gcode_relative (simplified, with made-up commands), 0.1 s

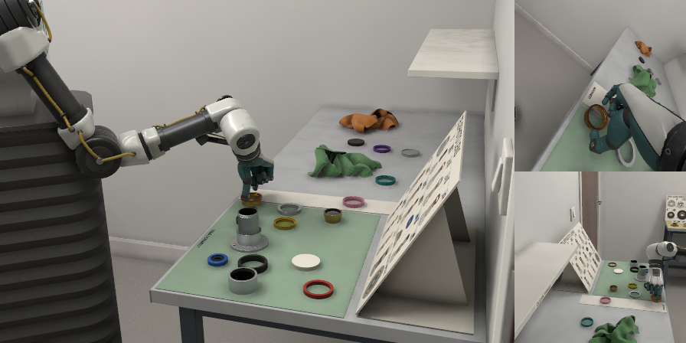R 506 -111 24, 0 0 -100, 53 85 0, 37, tips 15 10 113, 15 82 114, 6 43 74, -10 40 65, -22 39 59. Base. Camera 159 -1483 604, 24 91 -34, 96 -27 -3

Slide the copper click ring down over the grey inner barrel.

G91 G1 X-0.2 Y0.6 Z5.5 A0.0 B0.0 C0.0 S37.6
